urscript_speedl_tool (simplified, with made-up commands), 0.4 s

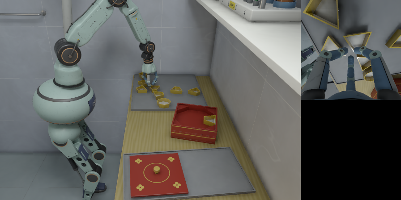R 5 706 1444, 8 100 4, 78 -4 -62, 18, tips 0 -16 146, 15 9 146, -14 8 147. Base. Camera 773, 0 50 87, 100 -1 0

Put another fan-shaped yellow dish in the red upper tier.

speedl(in_tool([0.001, -0.002, 0.032, 0.00, 0.00, -0.02]), a=5)
rq_move(215)
set_thumb([0.000, -0.008, -0.001])
set_index([0.003, 0.001, 0.001])
set_middle([-0.005, 0.002, 0.000])
set_base([0.000, 0.000, 0.000])
